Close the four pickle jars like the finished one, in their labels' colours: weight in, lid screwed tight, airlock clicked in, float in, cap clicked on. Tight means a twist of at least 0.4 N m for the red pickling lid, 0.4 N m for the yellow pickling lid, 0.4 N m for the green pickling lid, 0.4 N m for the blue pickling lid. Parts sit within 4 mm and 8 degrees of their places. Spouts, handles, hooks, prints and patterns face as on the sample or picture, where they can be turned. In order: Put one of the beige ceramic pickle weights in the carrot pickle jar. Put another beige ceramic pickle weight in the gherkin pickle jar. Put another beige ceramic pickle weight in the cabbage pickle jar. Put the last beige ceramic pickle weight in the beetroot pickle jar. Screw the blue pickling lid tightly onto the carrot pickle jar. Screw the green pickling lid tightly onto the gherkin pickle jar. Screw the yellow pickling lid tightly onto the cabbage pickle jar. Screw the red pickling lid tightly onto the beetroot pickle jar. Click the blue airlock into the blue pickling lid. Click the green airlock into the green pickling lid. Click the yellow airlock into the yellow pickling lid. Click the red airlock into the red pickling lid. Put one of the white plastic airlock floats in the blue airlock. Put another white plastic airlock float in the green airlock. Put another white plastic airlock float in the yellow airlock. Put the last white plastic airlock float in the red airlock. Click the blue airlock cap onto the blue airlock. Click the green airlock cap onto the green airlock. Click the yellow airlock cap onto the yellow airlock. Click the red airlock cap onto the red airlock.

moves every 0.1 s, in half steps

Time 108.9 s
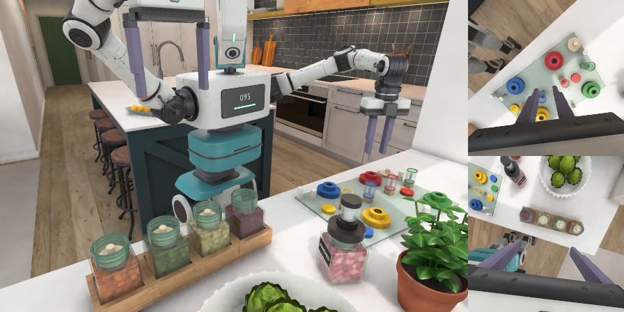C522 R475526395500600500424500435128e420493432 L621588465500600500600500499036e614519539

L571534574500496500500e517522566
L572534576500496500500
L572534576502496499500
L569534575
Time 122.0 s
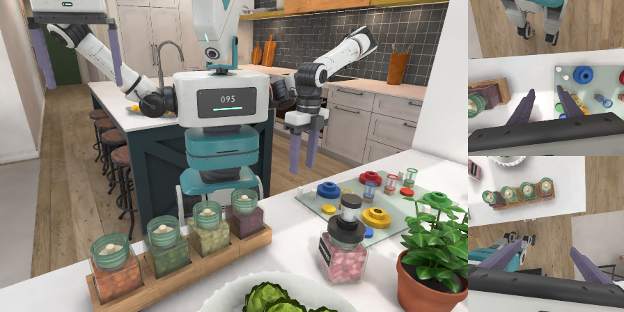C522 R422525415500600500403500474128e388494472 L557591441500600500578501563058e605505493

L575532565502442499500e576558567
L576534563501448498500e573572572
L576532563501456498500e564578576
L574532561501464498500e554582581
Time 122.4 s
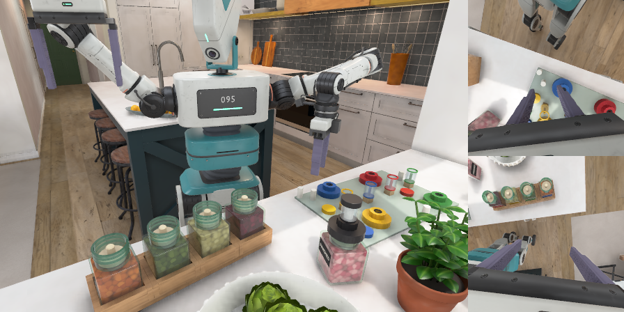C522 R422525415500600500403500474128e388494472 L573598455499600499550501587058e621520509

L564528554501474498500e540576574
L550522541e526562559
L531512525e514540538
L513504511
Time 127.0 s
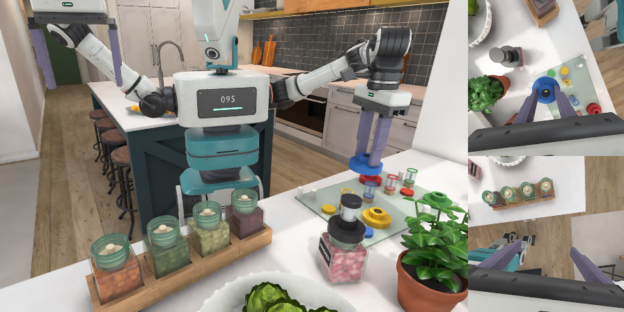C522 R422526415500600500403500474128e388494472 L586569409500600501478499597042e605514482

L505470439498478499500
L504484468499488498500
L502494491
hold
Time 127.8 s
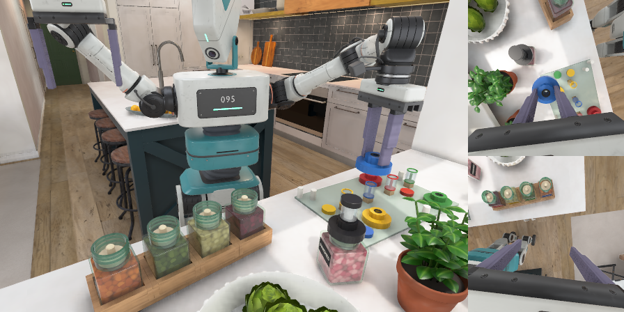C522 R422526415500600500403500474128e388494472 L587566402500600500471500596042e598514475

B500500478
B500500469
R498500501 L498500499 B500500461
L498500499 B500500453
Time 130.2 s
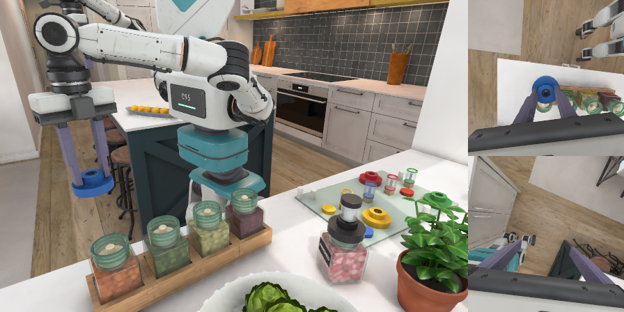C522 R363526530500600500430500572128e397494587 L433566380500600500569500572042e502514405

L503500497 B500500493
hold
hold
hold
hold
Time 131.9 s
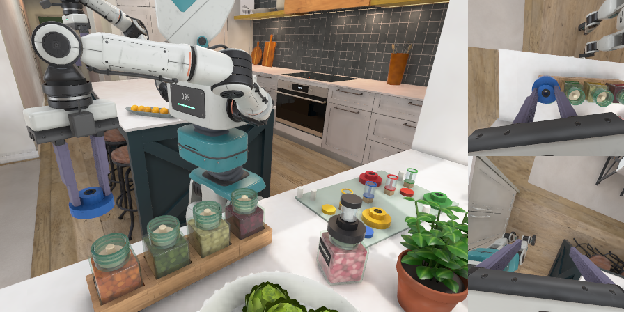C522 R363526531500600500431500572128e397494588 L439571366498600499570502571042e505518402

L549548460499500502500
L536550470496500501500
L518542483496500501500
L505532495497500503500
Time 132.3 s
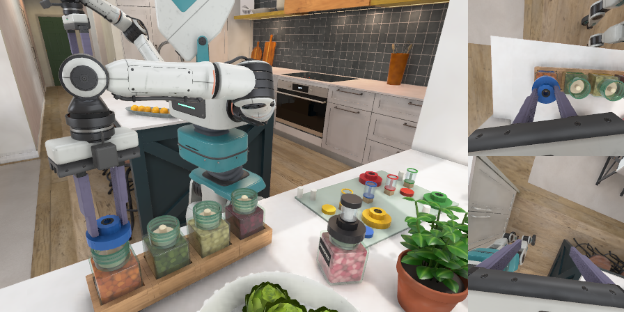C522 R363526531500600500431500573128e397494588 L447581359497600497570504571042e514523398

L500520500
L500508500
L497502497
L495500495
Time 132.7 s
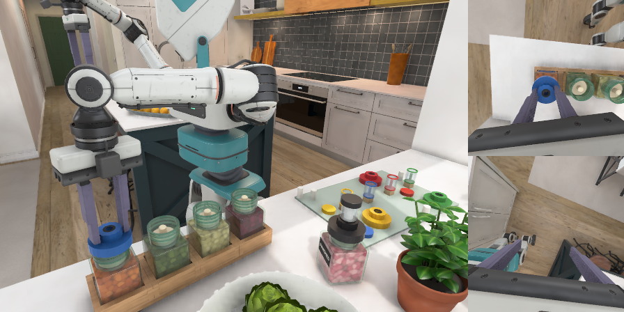C522 R363526531500600500431500573128e397494588 L447584359496600496570506571042e516524397

L495502497501500498500
L498504499
L500504500503500495500
L500504500507500494500
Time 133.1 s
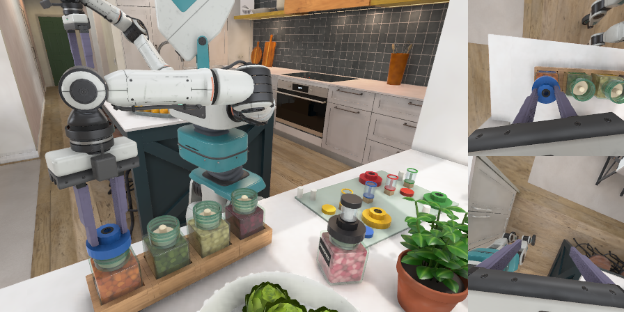C522 R363526531500600500431500572128e397494588 L447585359498600498570503571042e513524397

L500504500
hold
hold
hold
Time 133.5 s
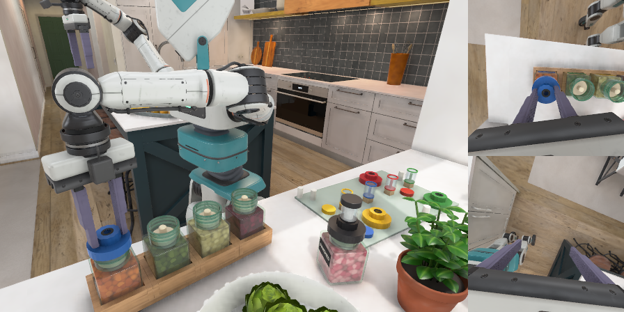C522 R363526531500600500431500572128e397494588 L447585359500600500570500571042e511525398

L500504500
L500510500500506500500
L500508500500542500500
L500504500500582500500
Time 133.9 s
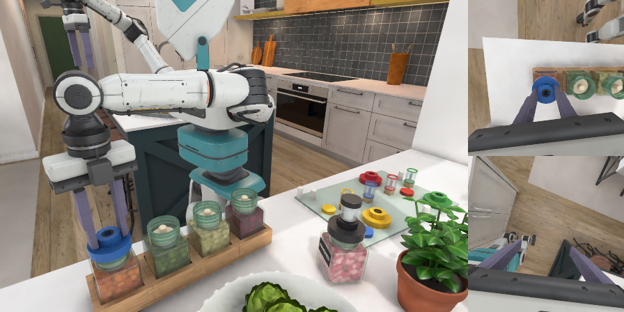C522 R363526531500600500431500573128e397494588 L446586359500600500579500561042e511525397

L500504500500600500500
L500504500500602500500e500502500
L502502499500602500500
L502502499500602500500
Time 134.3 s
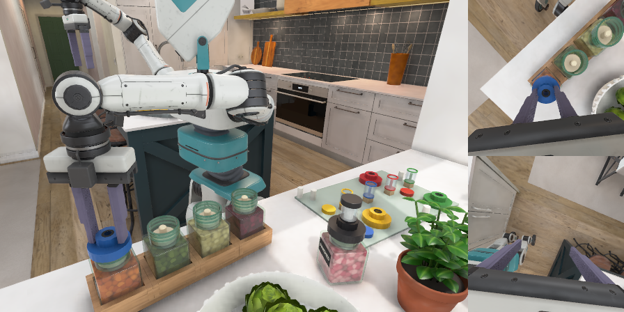C522 R363526531500600500431500573128e397494588 L446586359500600500599500489042e511526397

L502502499500602500500
L502502499500602500500
L502502499500602500500
L502502499500602500500
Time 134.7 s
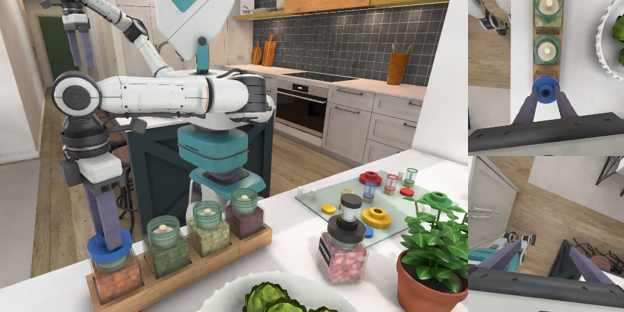C522 R363526531500600500431500573128e397494588 L446586359500600500570500429042e511528396

L502502499500602500500
L502502499500602500500
L502502499500602500500e504500501
L501500498500602500500
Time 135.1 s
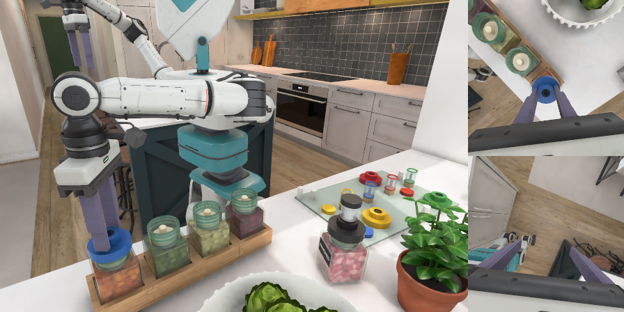C522 R363526531500600500431500572128e397494588 L446587359500600500490500400042e511529396

L501500498500602500500
L501500498501602502500
L501500498501602502500
L502500499498602501500
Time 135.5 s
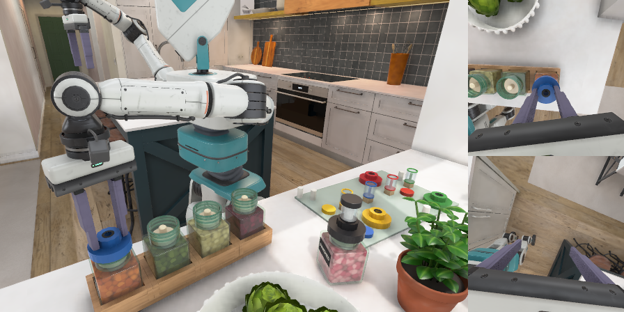C522 R363526531500600500431500572128e397494588 L446587359500600501423501436042e511531396

L502500499498602501500
L501500498500602500500
L501500498500602500500e498498501
L499500498498602501500
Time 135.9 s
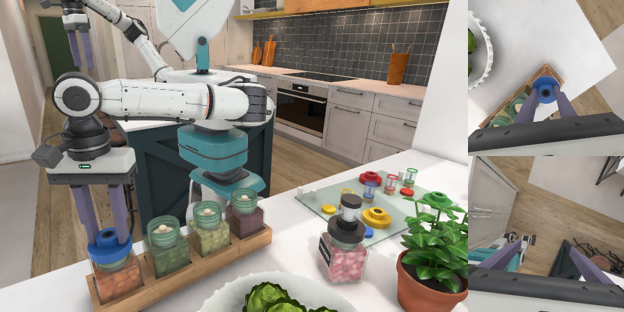C522 R363526531500600500431500572128e397494588 L447587359500600500400500509042e511531395

L500500500500602500500
L500500500500594500500
L500498500500558500500
L500498500500522500500
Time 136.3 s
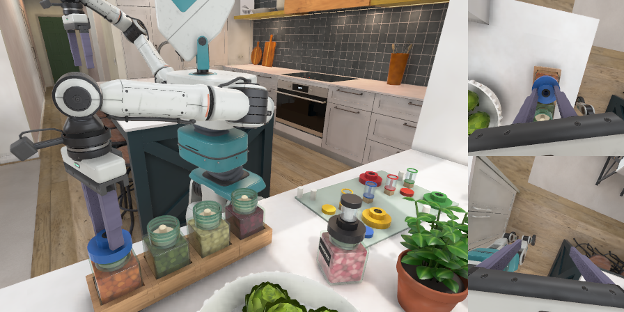C522 R363526531500600500431500572128e397494588 L447587359500600500423500564042e511532395

hold
hold
L500498500500500500512
hold
hold
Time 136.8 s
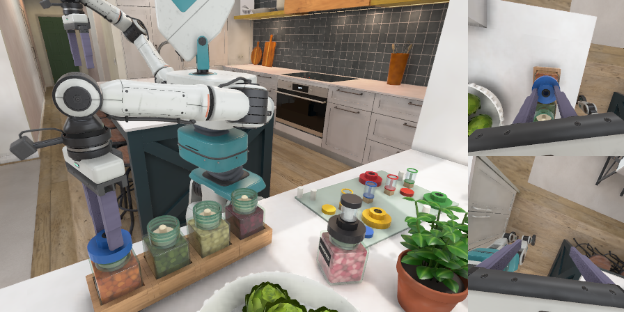C522 R363526531500600500431500573128e397494588 L447587359500600500426500568042e511532395

hold
L500500500500492500500
L500502500500456500500
L500502500500418500500
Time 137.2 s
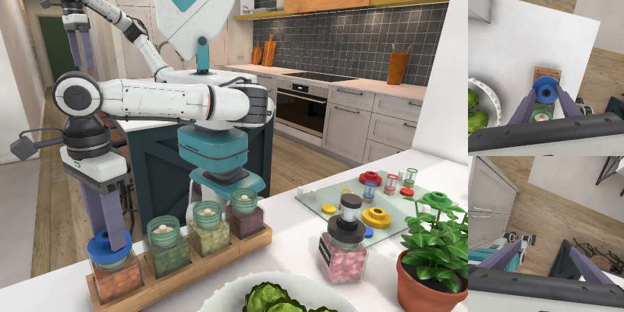C522 R363526531500600500431500572128e397494588 L447586359500600500422500562054e511532395

L500500500500400500500
L500500500502396499500e497490503
L500500500502396499500
L500498500500398500500
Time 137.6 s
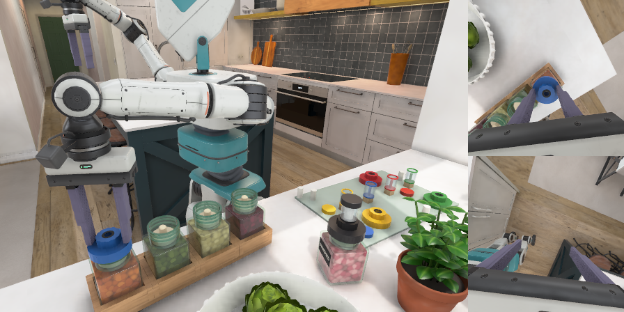C522 R363526531500600500431500572128e397494588 L447587359500600500402500482054e511531396

L500500500500398500500
L500500500500396500500
L500500500500396500500
L500500500500398500500
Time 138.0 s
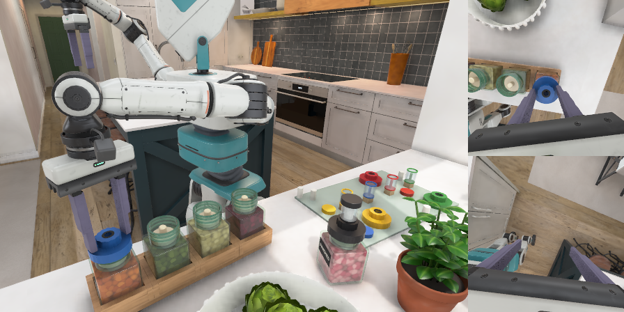C522 R363526531500600500431500572128e397494588 L447587359500600500443500418054e511530396

L500500500500398500500
L500500500500396500500e499490502
L500500500500396500500
L500500500500398500500
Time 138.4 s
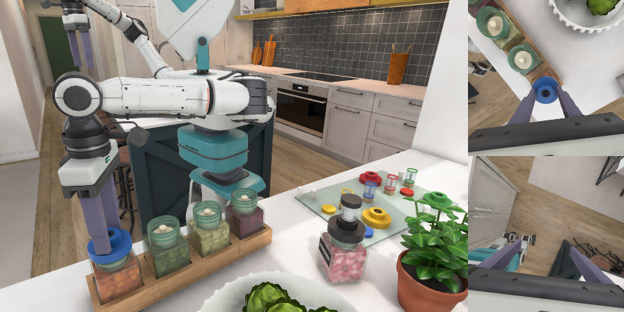C522 R363526531500600500431500573128e398494588 L447586359500600500519500402054e511529396

L500500500500398500500
L500500500500396500500
L500500500500396500500
L500500500500398500500e499488502
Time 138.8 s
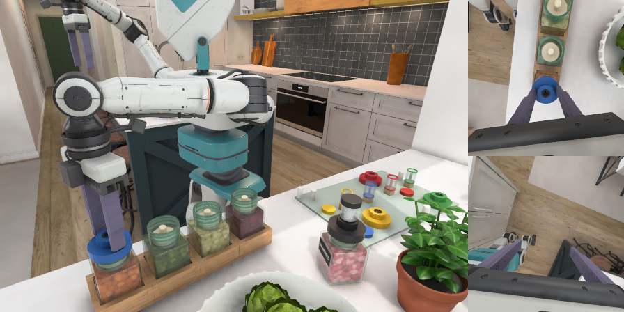C522 R363526531500600500431500573128e398494588 L447587359500600500577500436054e511528396

L500500500500398500500
L500500500500396500500
L500500500500396500500
L500500500500398500500
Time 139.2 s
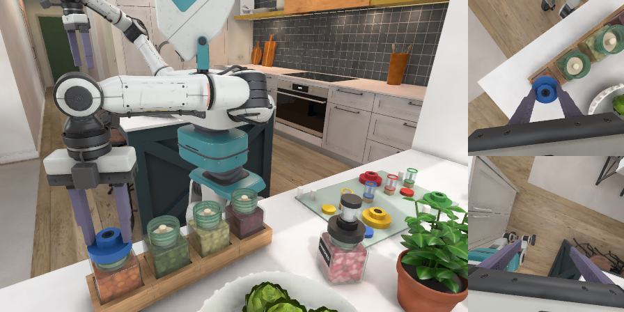C522 R363526531500600500431500572128e397494588 L447587359500600500600500510054e511526397

L500500500502398499500
L500500500502396499500
L500500500500396500500e497488503
L500500500500404500500
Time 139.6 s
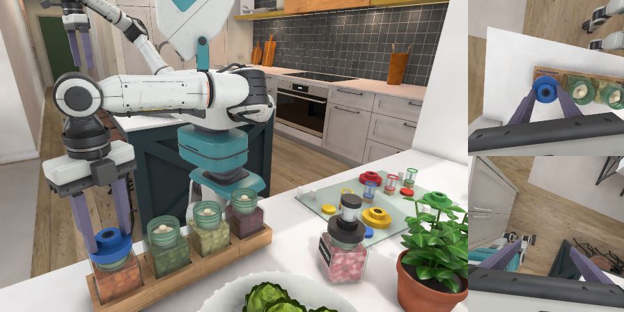C522 R363526531500600500431500573128e397494588 L447587358500600500563500578054e511525398

L500498500500442500500
L500500500500480500500
hold
L500500500500502500481
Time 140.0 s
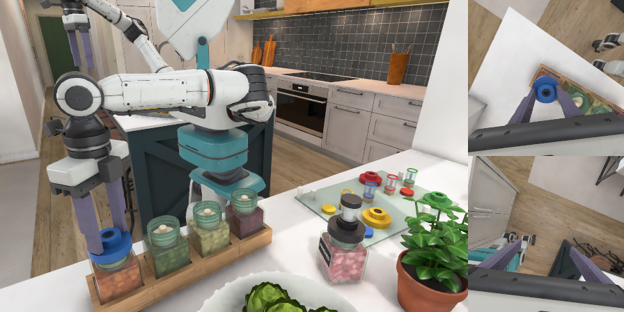C522 R363526531500600500431500572128e397494588 L447587358500600500531500595054e511524398

hold
hold
hold
hold
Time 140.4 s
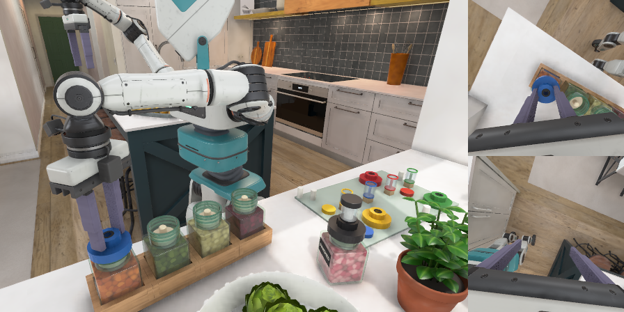C522 R363526531500600500431500573128e397494588 L447586359500600500532500595040e511524398

hold
L500502500500502500493
L500504500500514500500
L500508500500534500500
L500508500500564500500
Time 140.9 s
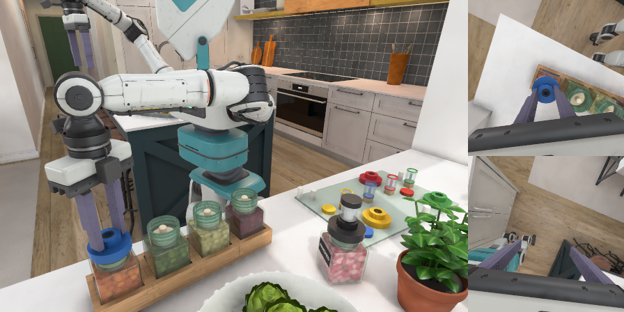C522 R363526531500600500431500572128e397494588 L447587359499600500543500590040e511524398

L500508500499592498500
L500508500499604498500
L500508500500606500500
L500506500500606500500
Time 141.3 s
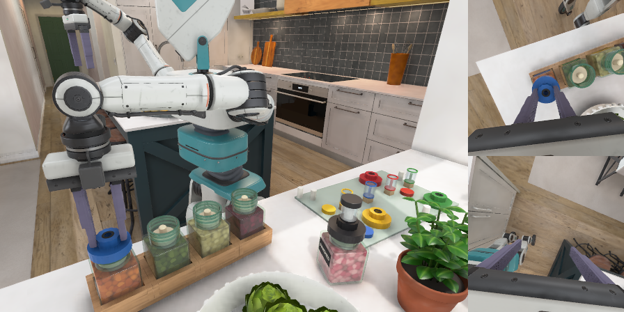C522 R363526531500600500431500572128e397494588 L446587359500600500596500528039e511526397

L502506499500604500500e502502499
L502506499500604500500
L502506499498606501500
L502506499498606501500
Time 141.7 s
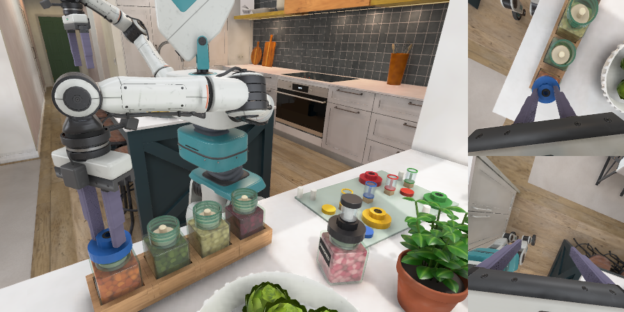C522 R363526531500600500431500573128e397494588 L446587359500600500592500460039e511527397

L502506499500606500500
L502506499500606500500
L502506499500604500500
L502506499501604502500
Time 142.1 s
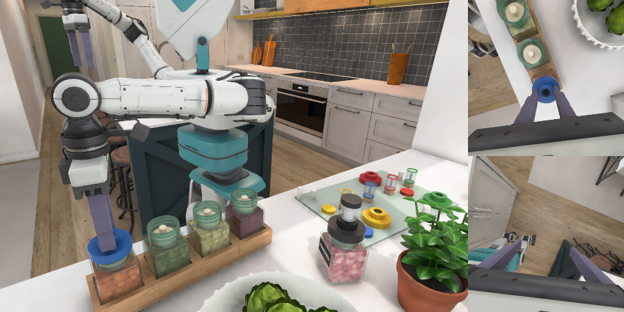C522 R363526531500600500431500573128e397494588 L446587359501600500527500404039e510529396

L502504499501606502500
L502504499501606502500e506502498
L501504498501606502500
L501504498501606502500
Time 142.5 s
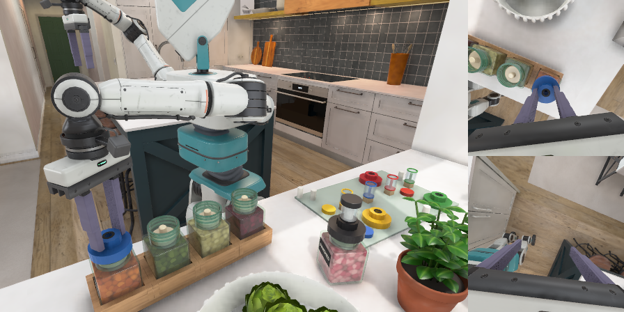C522 R363526531500600500431500572128e397494588 L446587359501600500449500414039e511530396

L503504497501604502500
L501504498501604502500
L501504498500604500500
L501504498500604500500
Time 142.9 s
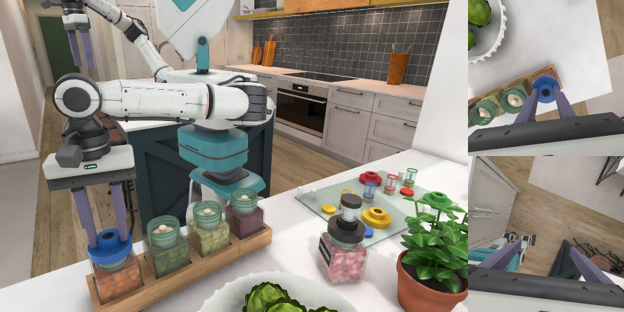C522 R363526531500600500431500572128e397494588 L446587359500600500403500475039e511531395

L501502498500602500500e500498500
L501502498500584500500
L501502498500562500500
L501502498500544500500
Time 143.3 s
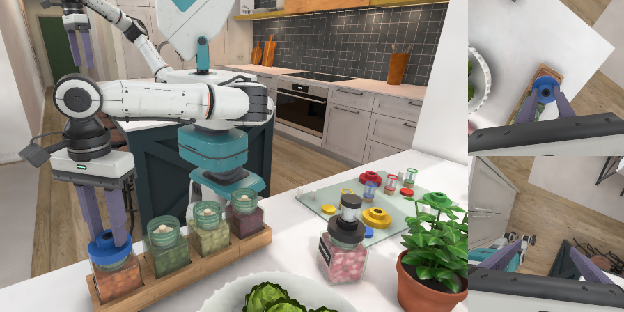C522 R363526531500600500431500572128e397494588 L446587359500600500405500531039e511531395

L501502498500532500500
L501502498500520500500
hold
hold
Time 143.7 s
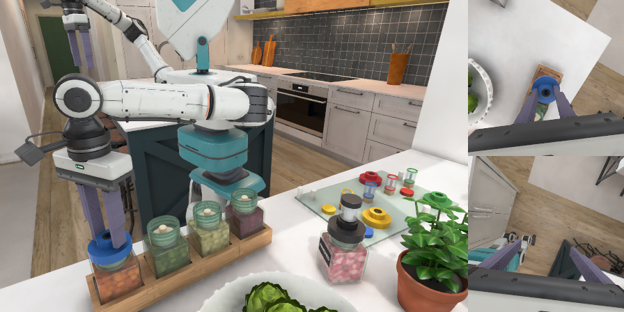C522 R363526531500600500431500573128e397494588 L446587359500600500408500540039e511532395

L501502498500508500500
L501502498500514500500
hold
hold
L501502498500504500514
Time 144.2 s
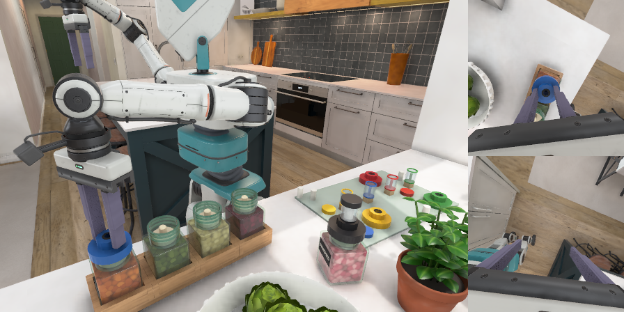C522 R363526531500600500431500572128e397494588 L446587359500600500410500544039e511532395

hold
hold
hold
L500496500500502500500
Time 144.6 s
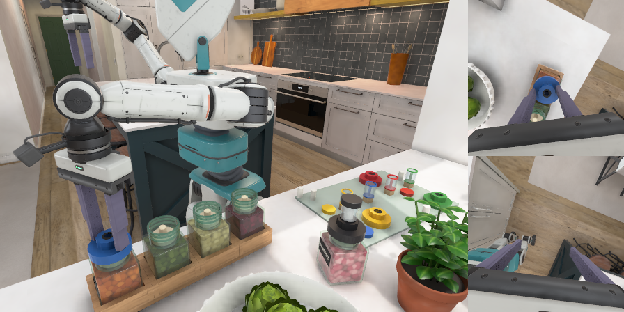C522 R363526531500600500431500572128e397494588 L447588358500600500411500545053e511532395

L500472500
L499446502
L497428511
L496426524
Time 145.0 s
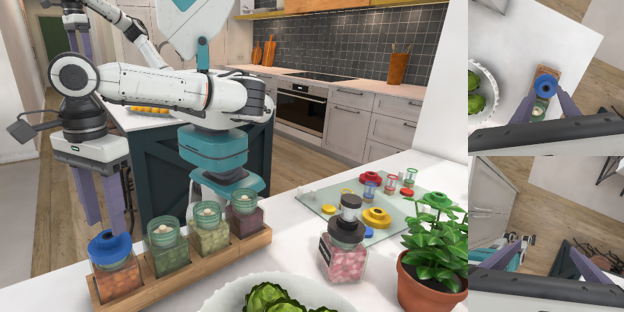C522 R363526531500600500431500573128e397494588 L446577359500600500411500546053e509528397

L491450552
L485482578
L485498578
L488500565
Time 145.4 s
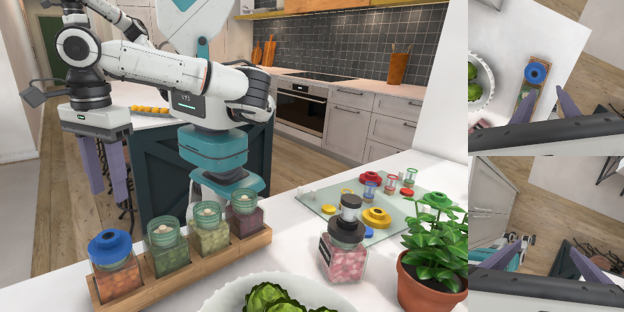C522 R363526531500600500431500572128e397494588 L444571374500600499411501546053e512525397

L493502537
L499502511
hold
hold
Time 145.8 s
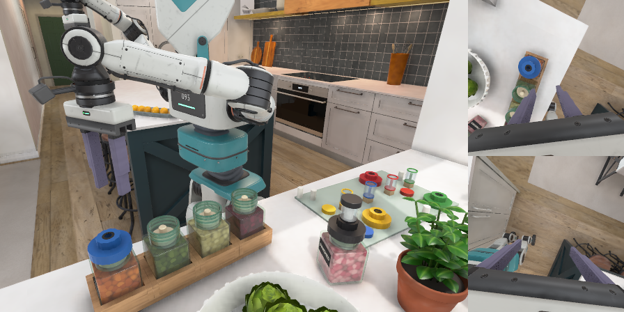C522 R363526531500600500431500573128e397494588 L443571378500600499411500546053e513524397

hold
B500500505
B500500513
B500500522
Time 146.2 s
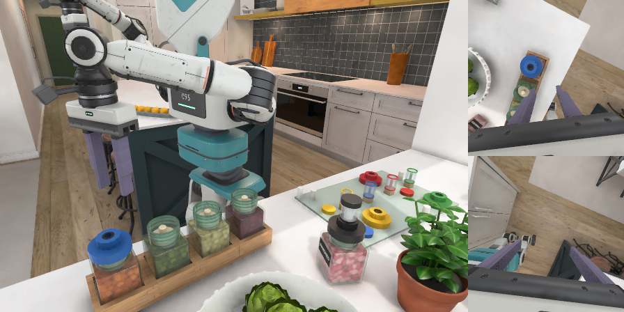C522 R363526529500600500430500571128e396494586 L446571378500600500410500544053e515525398

R501500498 L502500499 B500500531
B500500539
L502500499 B500500547
R499500498 B500500554
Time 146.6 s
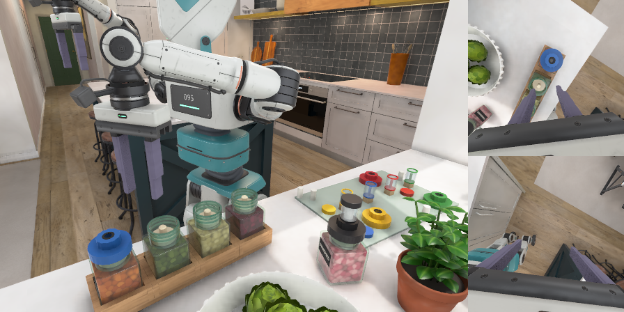C522 R363526514500600500422500563128e389494575 L463571373500600500406500533053e530525401

B500500560
L502500499 B500500566
B500500571
R502498499 B500500574
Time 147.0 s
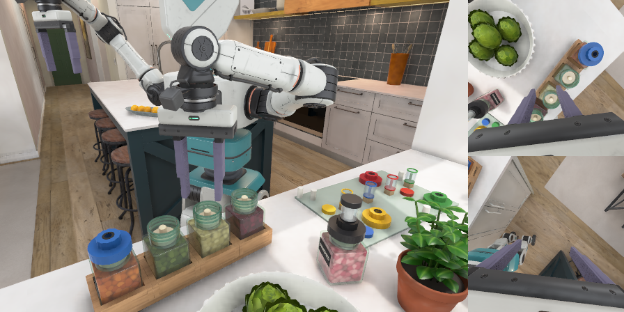C522 R368526488500600500411500546128e381493553 L494571371500600500401500514053e553525412

B500500577
B500500579
B500500580
B500500579
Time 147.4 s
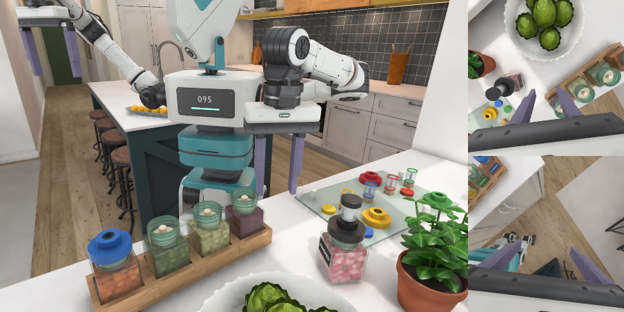C522 R380525459500600500403500523128e377493525 L530571376500600500401500489053e578525430

B500500578
B500500575
B500500572
B500500568
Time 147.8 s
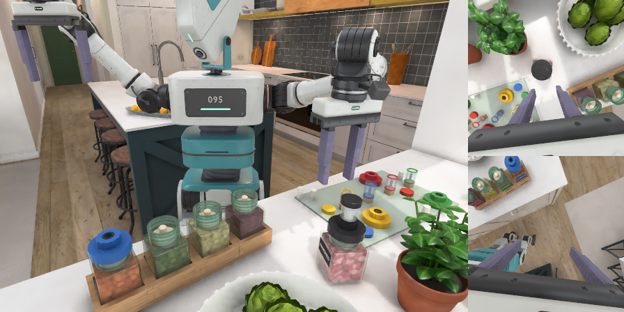C522 R397525435500600500400500499128e379493499 L563571389500600500406500467053e597525453

B500500562
B500500556
B500500549
B500500542
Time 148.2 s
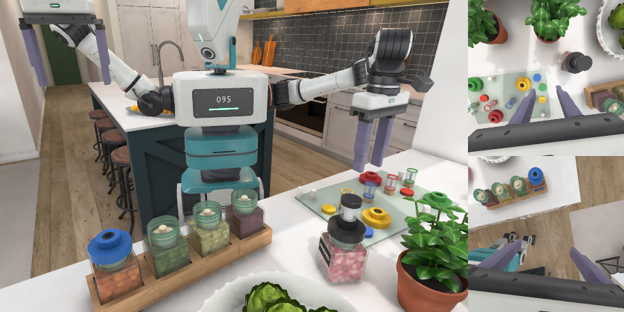C522 R414525420500600500402500482128e385493480 L585571404500600500413500450053e608525473

R498502501 B500500534
L498500499 B500500525
R498500501 B500500516
R496500501 L498500499 B500500507
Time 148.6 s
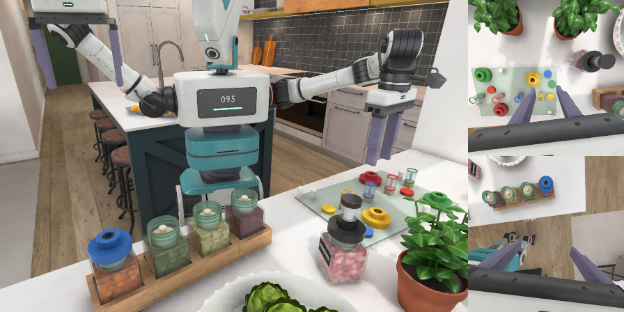C522 R423526414500600500404500474128e389493471 L595571413500600500418500443053e611525483

R498500501
hold
hold
hold
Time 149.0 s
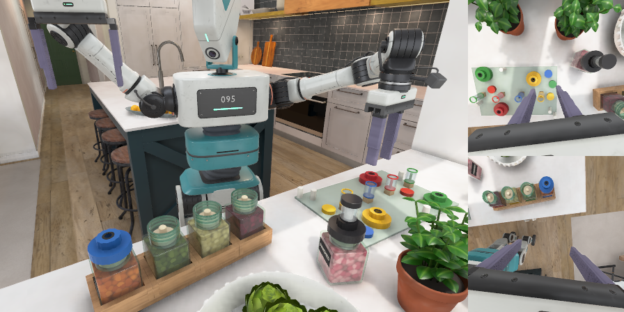C522 R422526414500600500404500474128e388494471 L595571413500600500418500443053e611525483

L517500508500476500504
L535500516500452500500
L552500524500438500500
L561500527500428500500
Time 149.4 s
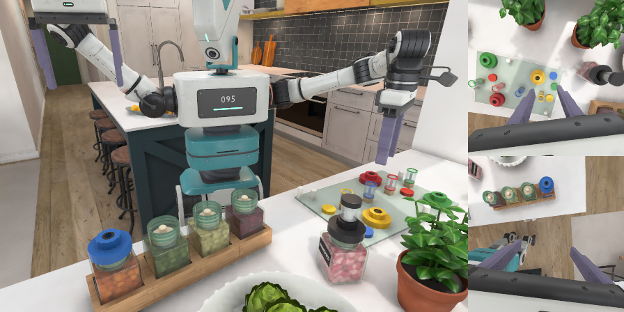C522 R422526414500600500404500474128e388494471 L600571415500600500434500425057e614525487

L566500530500420500500
L566500530500414500500
L568500530500406500500e515496533
L568500532502402499500
